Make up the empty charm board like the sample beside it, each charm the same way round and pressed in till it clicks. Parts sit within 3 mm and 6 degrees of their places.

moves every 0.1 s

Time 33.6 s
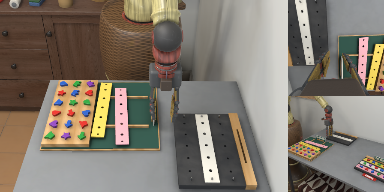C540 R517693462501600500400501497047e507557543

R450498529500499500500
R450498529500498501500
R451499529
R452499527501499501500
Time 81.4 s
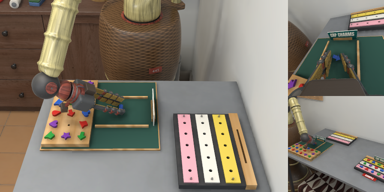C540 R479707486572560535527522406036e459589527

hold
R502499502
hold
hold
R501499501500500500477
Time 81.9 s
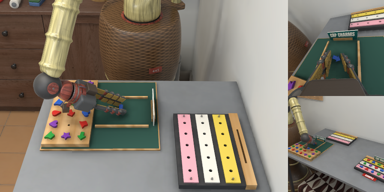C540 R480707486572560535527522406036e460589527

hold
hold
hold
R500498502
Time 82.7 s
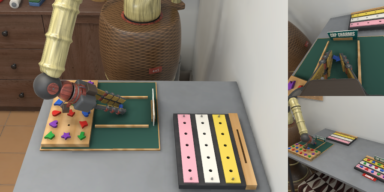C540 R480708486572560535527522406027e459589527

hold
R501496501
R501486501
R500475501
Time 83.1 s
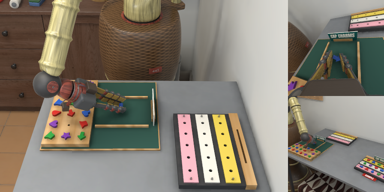C540 R480704486572560535527522406027e460588528

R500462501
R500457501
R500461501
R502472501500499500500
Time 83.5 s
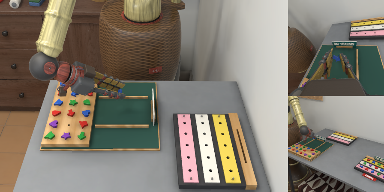C540 R480689487572560535527522406028e462578533

R508485498496497505500
R516495496492494510500
R527499495490492513500
R535499493489492514500
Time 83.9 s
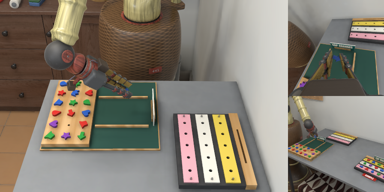C540 R488688484560573533533516407027e471570536

R538498491489492514500
R538498490489492513500
R538499490489492513500
R538499490488493513500
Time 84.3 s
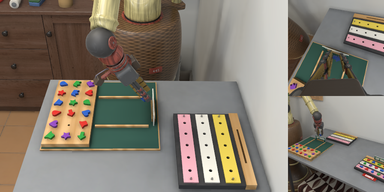C540 R504688480540588526541508409027e486561541

R539498491488493513500
R539498491489492513500
R539498490489492513500
R539499490489492513500
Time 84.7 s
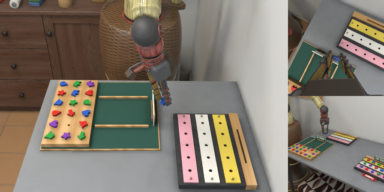C540 R520688475520597515550503414027e501556546

R539498490489492513500
R538500491489493513500
R533505492491494511500
R525513494493496507500
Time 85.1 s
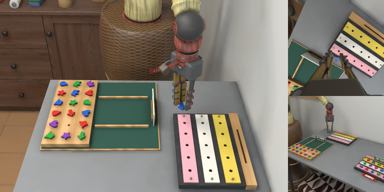C540 R536690472502600502558501419027e514554549

R513519497496498503500
R503521499
R498518501
R498513502
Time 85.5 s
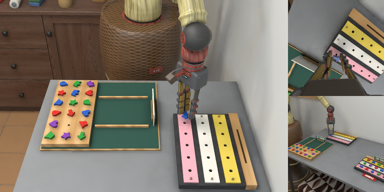C540 R538698471500600500559500419027e517558546

R499505501
hold
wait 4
R499499501
R498499501
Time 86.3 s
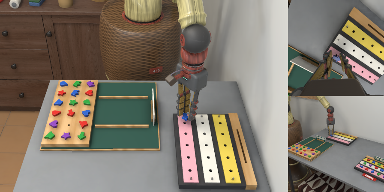C540 R538699471500600500559500419027e517559545

hold
hold
R499498501
hold
R499498501500503500500
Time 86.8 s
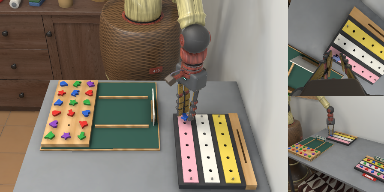C540 R537699471500600500559500419027e517559545

R499499501500508500500
R500501501500512500500
R500502501500512500500
R499502500500508500500
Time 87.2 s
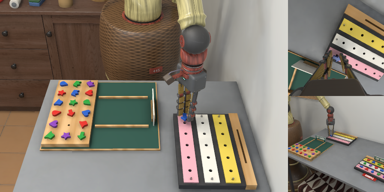C540 R537700471500600500547500412027e517560545

R499502500
R499503501
R499504501
R499505501
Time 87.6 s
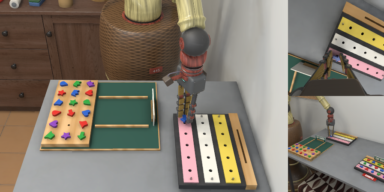C540 R537702471500600500544500410027e518561544

R500505501
R500504501
R499498501
hold
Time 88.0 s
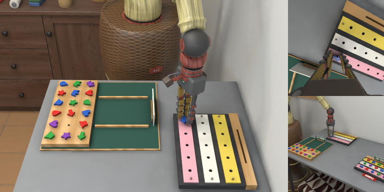C540 R537703471500600500545500410027e518561543

hold
hold
hold
hold
R500501501
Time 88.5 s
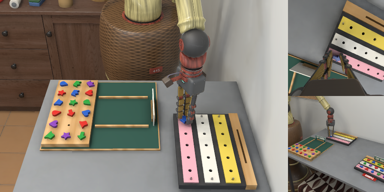C540 R537703471500600500545500410027e518561544

R500504501
R500507501
R500510501
R500513502
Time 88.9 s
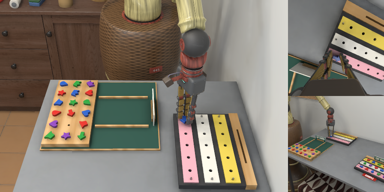C540 R537703471500600499544500410027e518562543

R499515502
R499515502
hold
hold
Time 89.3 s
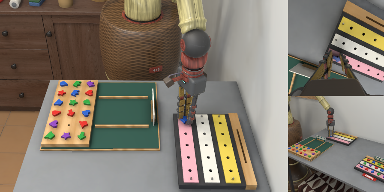C540 R538703471500600500545500410026e518562542

hold
R498508500
R498503500
R498499500
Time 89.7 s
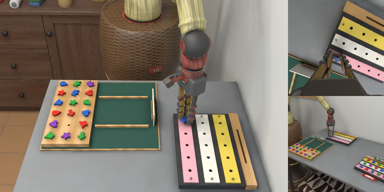C540 R538704471500600501544501410026e518562542

R498497500
R498496501
hold
hold
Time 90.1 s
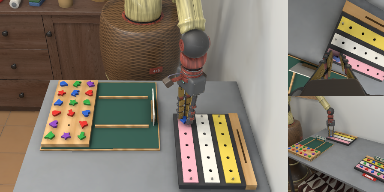C540 R537703470500600500545500410026e518561543

hold
R499498501500500500510
R499499501500500500507
hold
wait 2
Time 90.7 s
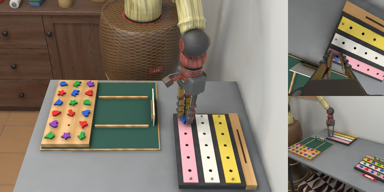C540 R537703471500600500545500410027e518561544

hold
R500497501
R500493500
R500489500500502500500
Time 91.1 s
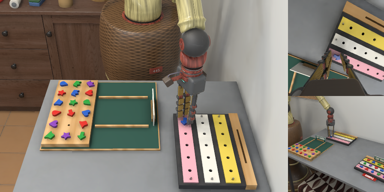C540 R537702471500600500545500410033e518561544

R499489500500508500500
R499492501500515500500
R498496501500519500500
R498497500500521500500
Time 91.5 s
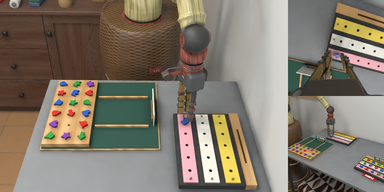C540 R537699471500600500528500404033e517559545

R498498500500521500500
R499498500500520500500
R499499500500519500500
R498499500500520500500
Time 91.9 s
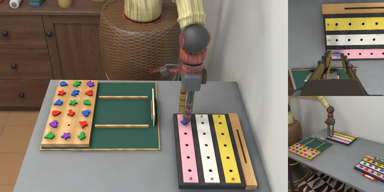C540 R537699470500600500498500400033e517559545

R498498500500520500500
R498498500500520500500
R499498500500520500500
R499499500500520500500
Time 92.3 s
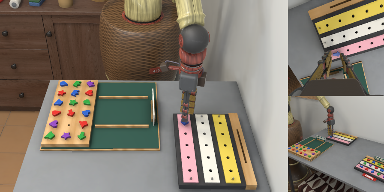C540 R537699470500600500469500405033e517559545

R499499500500519500500
R498499500500519501500
R498498500500520500500
R499498500500520500500
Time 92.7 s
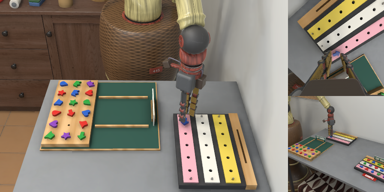C540 R536699469500600500444500417033e517560544

R499498501500520500500
R499499501500520500500
R499498500499520500500
R499498500499519500500
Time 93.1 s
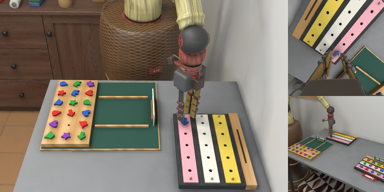C540 R536699469500600500422500437033e517560545

R499498500500519500500
R499499501500518500500
R499499500500512500500
hold
